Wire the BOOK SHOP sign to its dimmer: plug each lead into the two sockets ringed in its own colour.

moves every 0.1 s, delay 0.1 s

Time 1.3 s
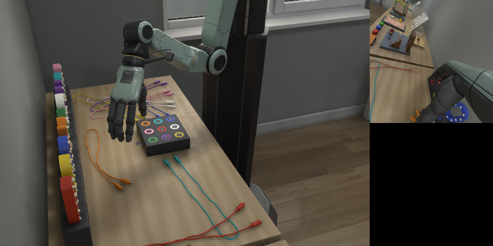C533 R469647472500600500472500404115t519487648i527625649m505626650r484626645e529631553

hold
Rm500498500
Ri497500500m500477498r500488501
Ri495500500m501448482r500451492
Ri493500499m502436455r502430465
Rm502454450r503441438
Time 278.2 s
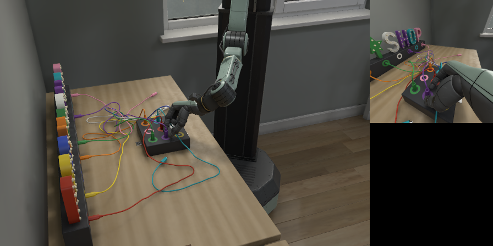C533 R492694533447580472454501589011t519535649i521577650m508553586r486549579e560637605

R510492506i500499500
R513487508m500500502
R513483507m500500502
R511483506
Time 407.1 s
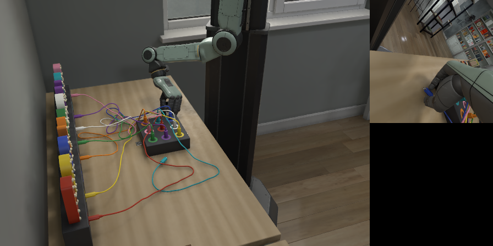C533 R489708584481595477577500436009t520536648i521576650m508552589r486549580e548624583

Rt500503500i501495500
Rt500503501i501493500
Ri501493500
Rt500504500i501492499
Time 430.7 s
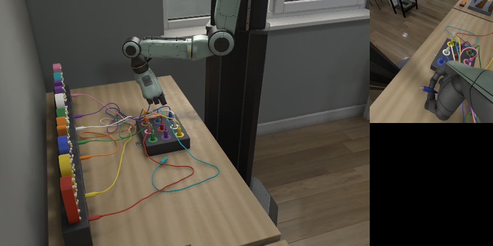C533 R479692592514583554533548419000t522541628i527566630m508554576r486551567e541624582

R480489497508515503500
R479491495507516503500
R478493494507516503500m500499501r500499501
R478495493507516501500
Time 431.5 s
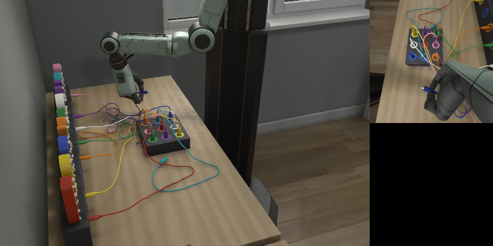C533 R461684588540570559493567426000t523541628i525567630m508554576r486551567e521620581

R478499488505515494500t502511495i502491495
R479498486506515495500t502513494i502489494
R481498485506515497500t502514493i502488493
R483499484507515501500t503516492i503486492
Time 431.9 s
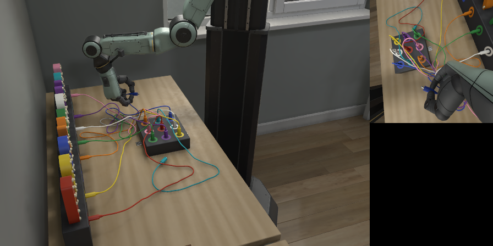C533 R452683583560560553483575436000t523541628i525567630m508554576r486551567e504613579

R485499483507516504500t503518491i504485491
R487499482507516506500
R488499482507515507500i503484492
R490499481507515506500t501513494i502488494m500501499r500501499
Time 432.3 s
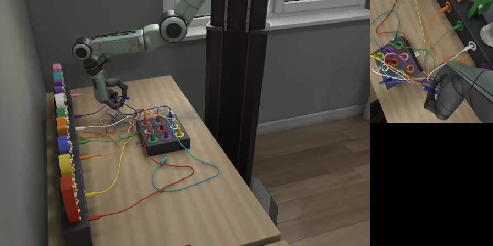C533 R446682575570556544466580451000t524542628i525567630m508554576r486551567e496608576

R491499480507515506500t501509496i502491496
R492500480506515507500t501511495i502489495
R493500479506516507500t502513493i502488493
R494500479505516507500t502515492i503486492m500499501
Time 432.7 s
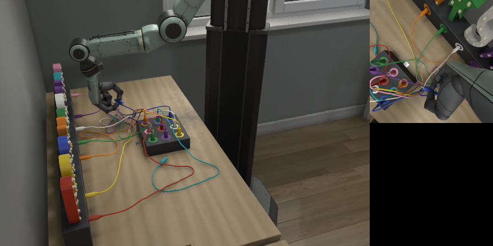C533 R442682566574559534450581470000t523542628i525567631m508555575r486552567e496608573

R495500479505516506500t502517491i503484491r500499501
R496500479504516506500t503519490i504483490
R496500478504516507500i504483489
R497501478504516507500
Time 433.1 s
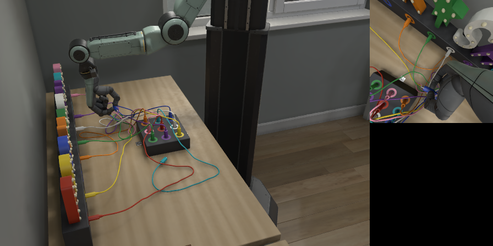C533 R439682556575564520437577490000t523542628i525567631m508554576r486552567e497608570

R499501478503516506500
R499501478503516506500
R499501477502516507500
R499501478502517507500
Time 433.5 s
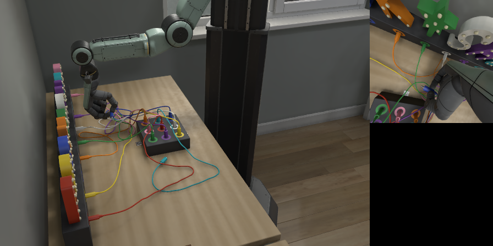C533 R438683546571570506430570511000t523542628i525567631m508554576r486551567e501610567

R501501478502517506500
R501501477501517506500
R502501477500516507500
R503501478500516507500
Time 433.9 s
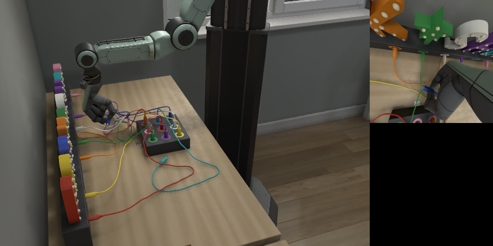C533 R437684535563577490429563531000t523542628i525567631m508554576r486551567e505612565

R503502478500517506500t502517491i503485491
R504502477499517506500t502513493i503488493m500501499r500501499
R504502477499517506500t502510495i502491495
R505502477498517506500t502509496i500492496
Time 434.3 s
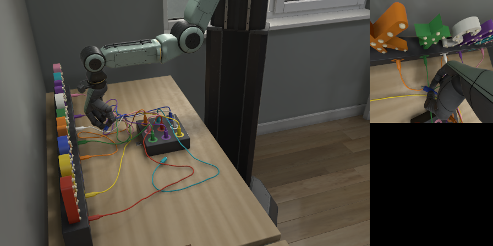C533 R438685525551583475433556549000t523542629i526567631m508554575r486552567e510614563

R505502477498517506500i499492495
R506503477498516506500m500499501
R505502477497516506500r500499501
R505502477496517505500
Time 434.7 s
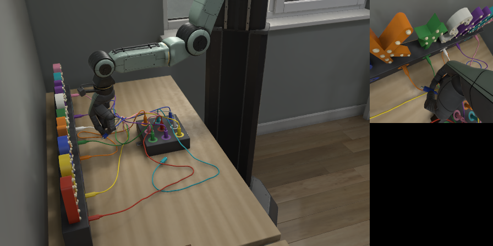C533 R440686514535586462443551564000t523542629i525567631m508554575r486552566e515616561

R506503477496517505500
R505504476496517505500
R505504476495517505500
R506504476495516505500t502510495i501491495
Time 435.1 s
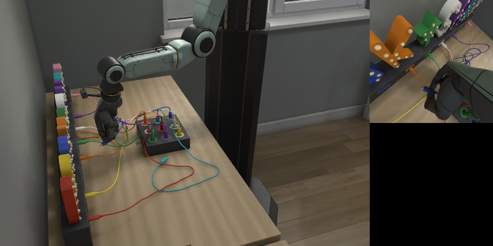C533 R441687504516586451456551574000t523542629i525567631m508554576r486551567e519617560

R506504477495516505500t500509496i501490495
R505504477494517504500t501511495i502488494
R505505475494516503500t502513494i503487493
R506508467496511503500t503515493i503485492
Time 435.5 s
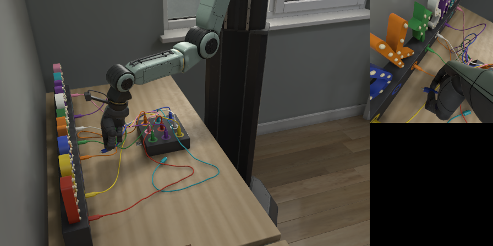C533 R442689493497582442472554579000t521542629i524568631m508554576r486551567e523617558

R505511461497507502500t504517491i503483490
R499516464t504519490i502481489
R491520473t504519489i503480488
R484519490
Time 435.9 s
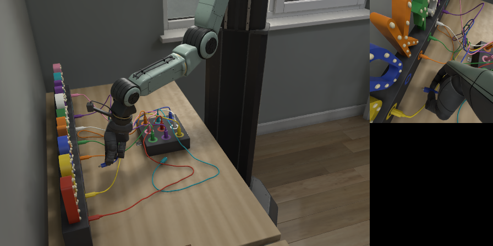C533 R443694478487579440480558579000t521542629i524567631m508554576r486551567e519614549

R479514506
R480509510
R485504506
R492502502
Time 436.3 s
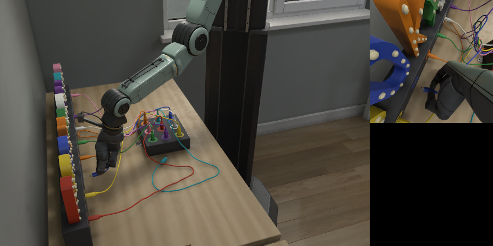C533 R435701478488578439480558579000t521542629i525567631m508554576r486551567e511608543

R496501500t503517491i503483490
Rt502513494i502487493m500501499r500501499
Rt502509496i502490495
hold
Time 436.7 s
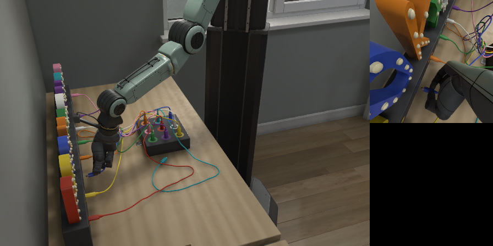C533 R433701478487579439480558579000t521542629i525567631m508554576r486552567e509607543

Rt502510495
hold
hold
hold
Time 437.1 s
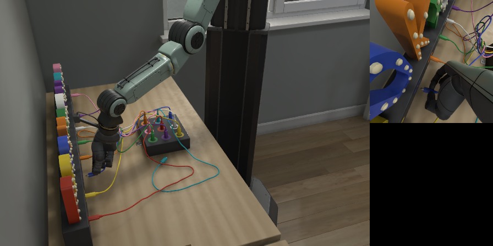C533 R433701478487579440480558579000t521541629i526567631m508555575r486552566e509607543

hold
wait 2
R499500499500505499500
R499499498501510499500
R500499497501510499500t502511495i500489494m500499501r500499501
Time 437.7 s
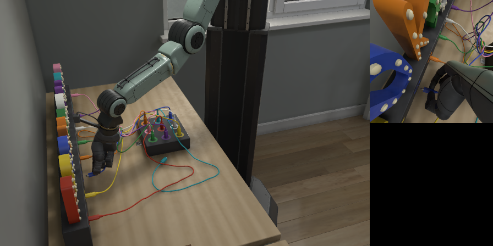C533 R432701478486579440483558580000t521541629i526567631m508555575r486552566e508606542

R500499497500508499500t503513494i501487493
R500500498500505499500t503512494i502488493
R498500498t502511495i502489494
R497500498t502513493i501487492
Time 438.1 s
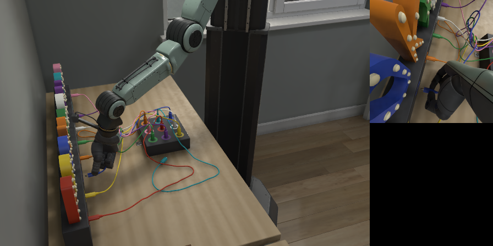C533 R432701478480579442493557582000t521542629i526567631m508554576r486551567e507604539

R497500499t502512494i501488493
R497500499t503513494i503487493
R497500499t503515493i503485492
R497500498t504517491i503483490
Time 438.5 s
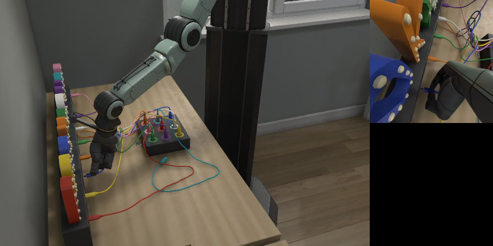C533 R431701477480579442493557582000t521542629i525567631m508554576r486551567e505603538

R497500498t504519490i502482489
R497500498t504521488i503480487
R497500498
R496500498
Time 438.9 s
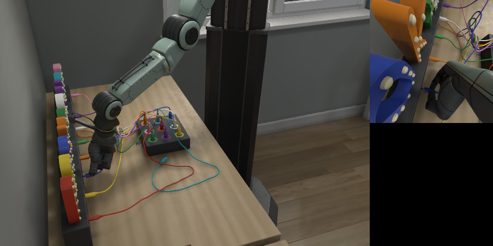C533 R430701477480579443493557582000t520542629i524567631m508554576r486551567e504601537

R495500498
R494499497
R494499497
hold
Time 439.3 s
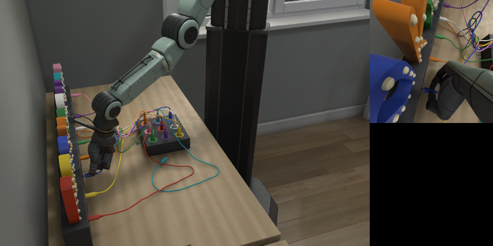C533 R430701477480580443493557582000t519542629i525567632m508554576r486551567e503600536

hold
R494498496
R493498495
R492497495
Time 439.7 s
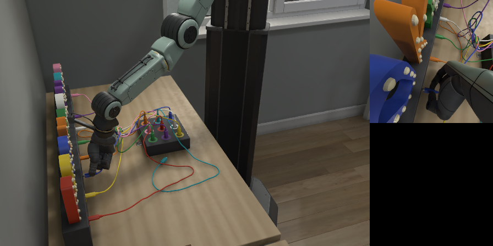C533 R429701477480579443493557582000t519542629i525567632m508554576r486551567e502600536

R492497495
R491497495
R491497494
R490497494
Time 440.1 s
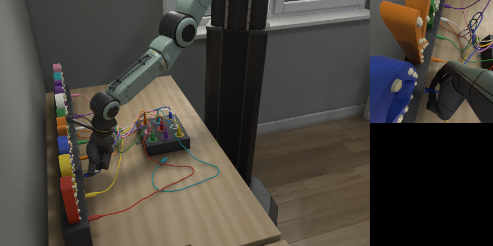C533 R428701477480580443494557582000t518542629i525567632m508554576r486551567e501598535

R489497494
R489496494
R491497495
R490497494
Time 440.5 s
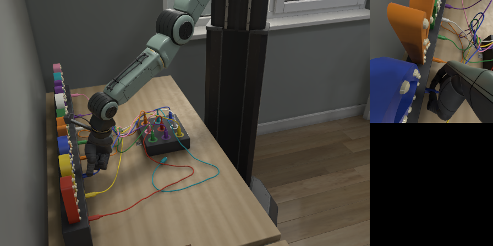C533 R427701476480580443494557582000t517543628i525567631m508554576r486551567e499595533

R489497494
hold
hold
hold
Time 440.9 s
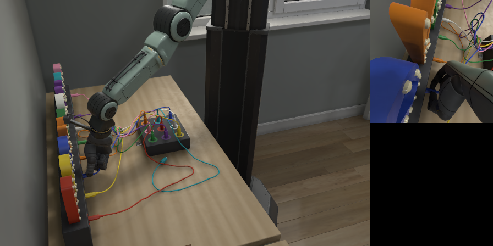C533 R427701476480580443494557582000t516543628i525567631m508554576r486551567e497593531

R495497496t509519491i504480488
R499497497t508513494i502487492m500500503r500499502
R500497498t506502499i500500497m500500507r500499506
Rt505494500i499509499m500498509r500496509
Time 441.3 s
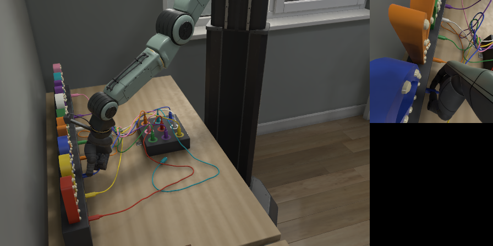C533 R427701476480580443494557582000t517543628i524567631m508554576r486551568e499596534

R499497499t505492500i499510499m500499510r500497509
R500497501t503492501i499508500r500499509
R501497504t501497501m500500503r500501507
R502494506i500500501m500500502
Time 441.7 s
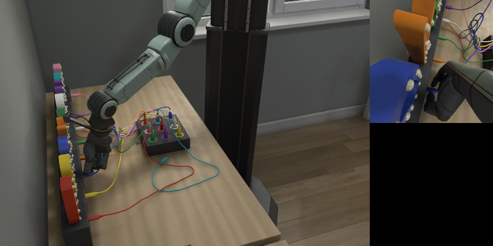C533 R427700476480579443493557582010t522536628i523577630m508552588r486547579e501598535

R506490509i500499500r500501502
R511488512r500501500
R514488513r500500498
R515490512r500500497
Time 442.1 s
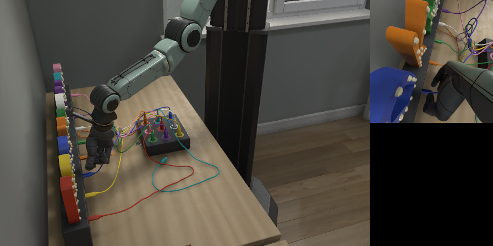C533 R429696479480579443493557582011t523535629i523578631m508552590r486549583e507605541

R512493508
R507496504
R503499501
hold
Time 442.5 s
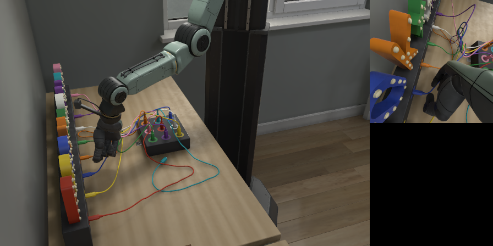C533 R434692483480579443493557582010t523536629i523578631m508552590r486549580e514611547

R500500500
hold
hold
R500493500
R500486500501499500500
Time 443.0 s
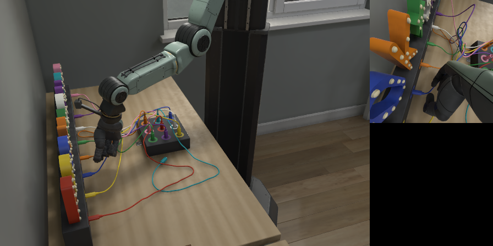C533 R435692483480579443493557582010t523536629i523578631m508552590r486549580e514611547

R500481500501496499500
R500478501501492498500
R500477501502487497500
R500478501503483496500
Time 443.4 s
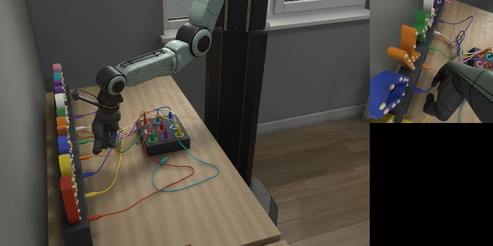C533 R435683483487581442487556582010t523536629i523578631m508552590r486549580e515612548

R500478501503482495500
R500479500503482495500
R500480500502482495500
R500482501502481495500
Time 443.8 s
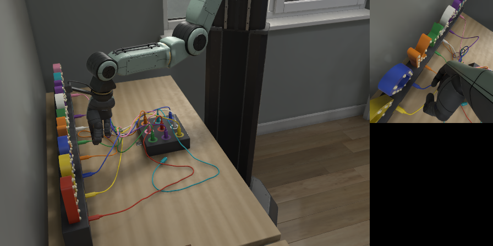C533 R436674484508583445469554578010t523536629i523578631m508552590r486549580e512610548

R502483502502481495500
R504483503501482496500
R506485504501482496500
R508487504501482495500
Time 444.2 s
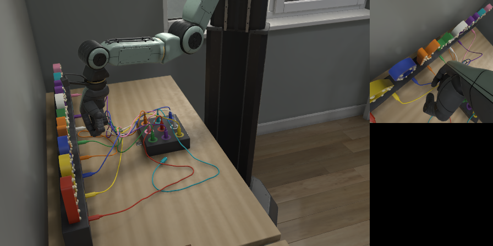C533 R438667485526583451454555569010t523536629i523578631m508552590r486549580e508608547

R509489505500481495500
R510491506500481496500
R511493506500482495500
R511493506499482495500
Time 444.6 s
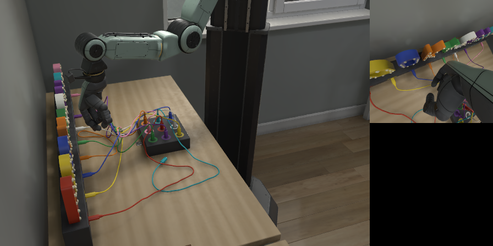C533 R443662488546581463438559552010t523536629i523578631m508552590r486549580e507608548

R511494506499482496500
R512496506499481496500
R512497506498481496500
R511498506497482496500
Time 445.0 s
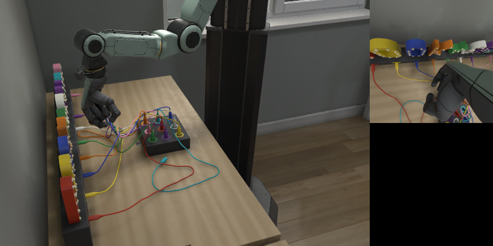C533 R449659491559577477430564532010t523536629i523578631m508552590r486549580e506608549

R511498506496482497500
R512499506496482498500
R512499506495482499500
R511499506494482499500
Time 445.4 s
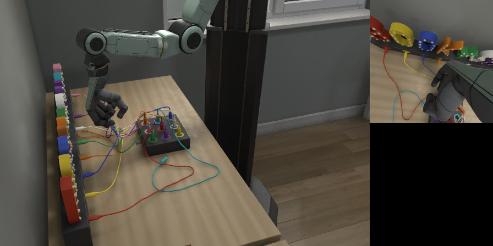C533 R454658494567574490427567508010t523536629i523578631m508552590r486549580e508609551

R511500506493482500500
R512500506493483500500
R512500505494483500500
R512501505494482499500
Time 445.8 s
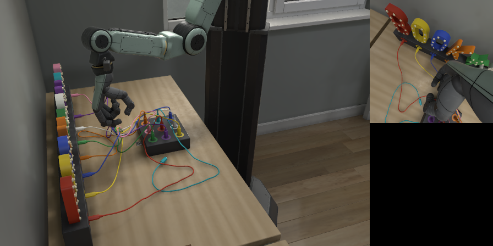C533 R459658497568574501428567481010t523536629i523578631m508552590r486549580e511612554

R512501505494482499500
R512501506495482499500
R512502506495482499500
R512502506495482500500
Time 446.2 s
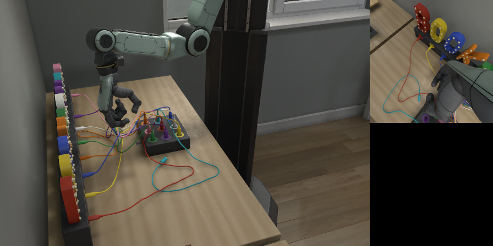C533 R465659500566574514437564457010t523536629i523578631m508552590r486549580e514614556

R512503506494482500500
R513504506494482500500
R512504505494482500500
R512505505494482500500
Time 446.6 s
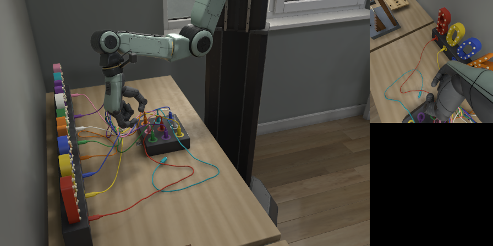C533 R470660503560576525452559435010t523536629i523578631m508552590r486549580e517616559

R512507505494483499500
R512508505495483499500
R511508505495482499500
R510510504495482499500
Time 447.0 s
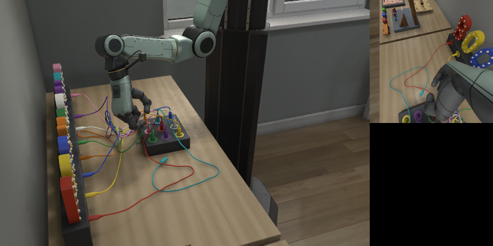C533 R475663506552578534472553420010t523536629i523578631m508552590r486549580e519617560

R509511504495482499500
R508512504495482499500
R508513503496482498500
R507513502496482497500
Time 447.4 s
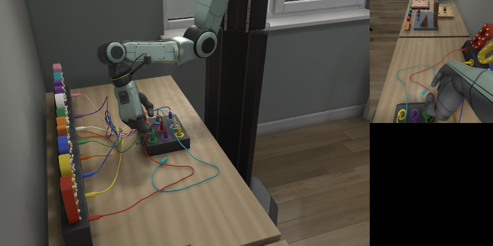C533 R478669508543581541497547412010t523536629i523578631m508552590r486549580e521617561

R505513501495482497500
R503514501495482497500
R503514501496482496500
R502514500496483496500
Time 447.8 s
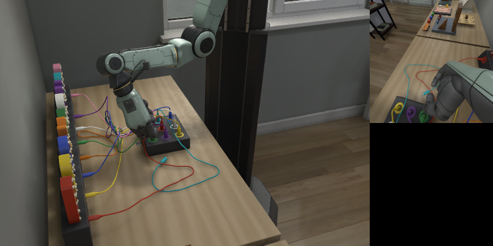C533 R480675509534582547524540412010t523536629i523578631m508552590r486549580e519616559

R502514500495483496500
R502514500493483496500
R502516500492483497500
R501516500491484498500
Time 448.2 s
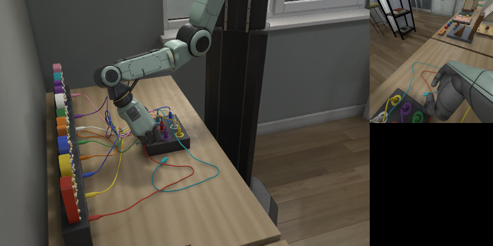C533 R481681509527584547549531418010t523536629i523578631m508552590r486549580e515614555

R501516500489485498500
R501518501488485498500
R501519501488485498500
R501519500488486499500
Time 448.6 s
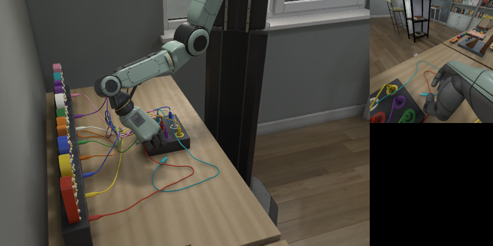C533 R481689508519590538568516429010t523536629i523578631m508552590r486549580e513613554

R501520500488486499500
R501521501488486499500
R501520501490489500500
R501518501493492500500
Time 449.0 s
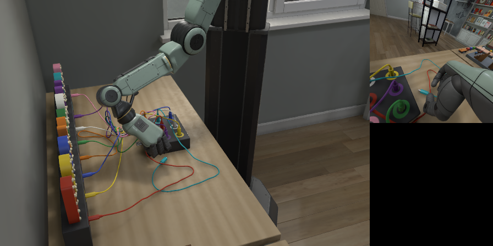C533 R481699508514596525582503443010t523536629i523578631m508552590r486549580e510611553

R500514500496496500500
R500510500
R500506500
R500503500
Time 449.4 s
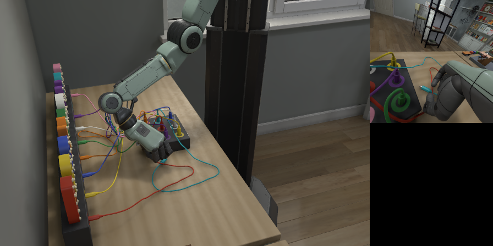C533 R481705508513597521585500447010t523536629i523578631m508552590r486549580e507609551

hold
R500500500
hold
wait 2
R505501501
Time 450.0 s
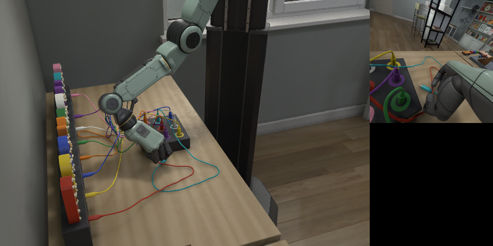C533 R481705508512597521585501447010t523536629i523578631m508552590r486549580e507609551

R511502502
R514503503
R515505504499501499500
R510507503
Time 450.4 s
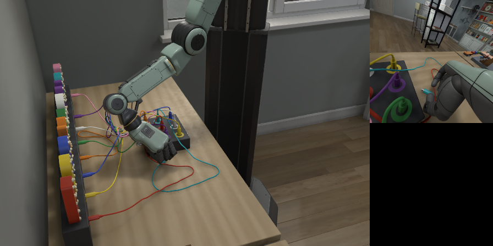C533 R486706509512597521585501447010t523536629i523578631m508552590r486549580e511612553

R505509501
R501508500
R500506500
R500507500
